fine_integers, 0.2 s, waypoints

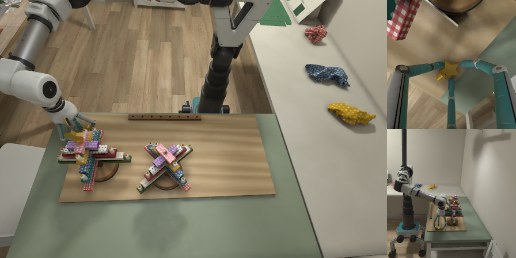R 414 -625 27, -9 2 -100, 9 -100 -2, 42, tips 0 -25 200, 26 15 200, -23 13 199. Base. Camera 823 -270 740, -51 11 -85, 6 99 9
41405,-62505,2673,-31144,-1483,1317,4157,0,-2520,19961,2583,1515,19993,-2287,1319,19935,0,0,0

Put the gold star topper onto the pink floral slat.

41256,-62487,2511,-31117,-1487,1413,2165,0,-2021,19961,2087,1218,19992,-1885,1118,19935,-2,3,-3
